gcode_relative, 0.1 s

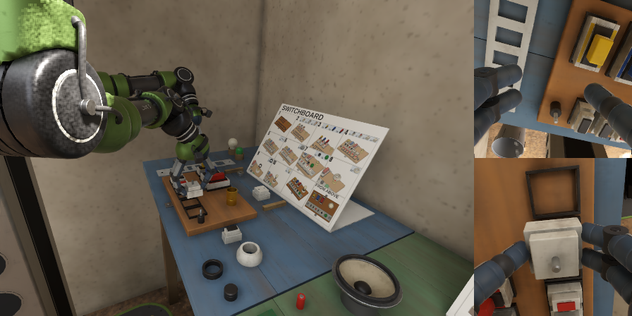R 292 -26 900, -2 -1 -100, -100 10 2, 38, tips 0 -26 144, 12 28 146, -12 28 146. L 382 200 937, 0 0 -100, 11 -99 0, 51, tips 0 35 145, 12 -33 147, -12 -33 147. Base. Camera 73 -599 1226, 49 79 -36, 85 -52 3

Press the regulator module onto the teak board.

T1 G91 G1 X-0.2 Y1.2 Z-3.5 A0.0 B-0.2 C0.2 S23.1
T2 G91 G1 X0.0 Y0.0 Z0.0 A0.0 B0.0 C0.0 S51.1
